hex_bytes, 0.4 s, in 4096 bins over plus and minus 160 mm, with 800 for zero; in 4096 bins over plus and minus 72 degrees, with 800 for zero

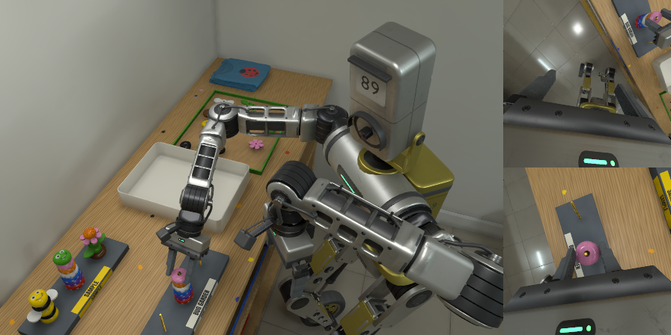R -179 937 595, -22 86 -45, -89 0 45, 44. L 63 669 448, 0 100 0, -33 0 95, 110. Base. Camera 1069, 0 69 73, 100 -1 0

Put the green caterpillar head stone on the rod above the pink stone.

8328007AB80080080076C800800800800800800000800800800
